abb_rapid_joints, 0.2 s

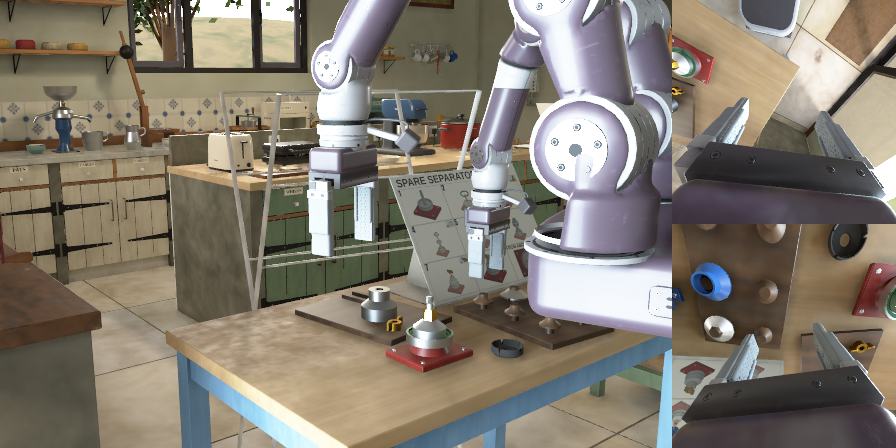R joints 28 24 45 89 2 22 -25, 377 -352 956, -1 2 -100, 9 100 2, 78. L joints -4 13 11 120 0 36 4, 381 163 1111, 0 0 -100, 0 100 0, 94. Torso joints 826. Base. Camera -114 940 1315, 54 -82 -20, -84 -55 -1
T_ROB_R: MoveAbsJ [27.8,24.5,44.5,89.3,2.4,22.5,-25.0], vmax, fine, tool0;
T_ROB_R: g_MoveTo 77.6;
T_ROB_L: MoveAbsJ [-4.4,13.4,10.9,119.9,0.2,35.7,4.3], vmax, fine, tool0;
T_ROB_L: g_MoveTo 94.0;
Set_torso [826.4];
Set_base [0.0,0.0,0.0];

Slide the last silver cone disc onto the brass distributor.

T_ROB_R: MoveAbsJ [35.1,29.2,42.5,84.2,0.9,24.5,-33.2], vmax, fine, tool0;
T_ROB_L: MoveAbsJ [-4.5,13.4,10.9,119.9,0.1,35.8,4.4], vmax, fine, tool0;
